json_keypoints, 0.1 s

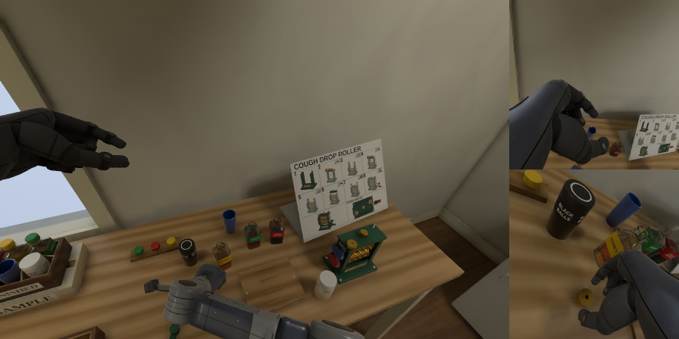R 434 155 31, 0 0 -100, 99 -17 0, 25, tips 15 19 124, 15 75 125, 6 43 74, -10 40 65, -22 39 60. L 378 205 572, 41 -71 -57, -87 -50 0, 19, tips 15 -23 124, 15 -70 126, 6 -44 74, -10 -40 66, -21 -39 59. Base. Camera 119 6 753, 78 3 -63, 4 -100 0
{"right": {"points": [433.9, 155.8, 151.0, 411.3, 159.0, 31.1, 455.9, 151.6, 31.0], "thumb": [15.0, 19.0, 124.5], "index": [15.3, 75.0, 125.2], "middle": [6.3, 43.4, 73.9], "ring": [-9.6, 40.2, 65.4], "little": [-21.6, 39.1, 59.6]}, "left": {"points": [329.1, 290.5, 640.8, 361.1, 195.5, 572.0, 395.0, 215.1, 571.8], "thumb": [14.9, -22.8, 124.2], "index": [15.3, -70.4, 125.7], "middle": [6.2, -43.6, 73.9], "ring": [-10.0, -40.3, 66.1], "little": [-21.2, -39.5, 59.1]}, "base": [0.0, 0.0, 0.000]}

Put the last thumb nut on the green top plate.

{"right": {"points": [433.8, 155.5, 139.6, 411.3, 158.8, 19.6, 456.0, 151.3, 19.6], "thumb": [15.0, 18.8, 124.5], "index": [15.3, 75.2, 125.1], "middle": [6.3, 43.5, 74.0], "ring": [-9.6, 40.2, 65.6], "little": [-21.4, 39.1, 59.7]}, "left": {"points": [328.9, 290.3, 640.9, 361.2, 195.5, 572.0, 394.6, 214.8, 571.9], "thumb": [15.4, -23.1, 125.0], "index": [15.3, -70.1, 125.6], "middle": [6.0, -43.1, 74.1], "ring": [-10.1, -40.3, 65.5], "little": [-20.9, -39.5, 59.2]}, "base": [-0.1, 0.1, 0.000]}
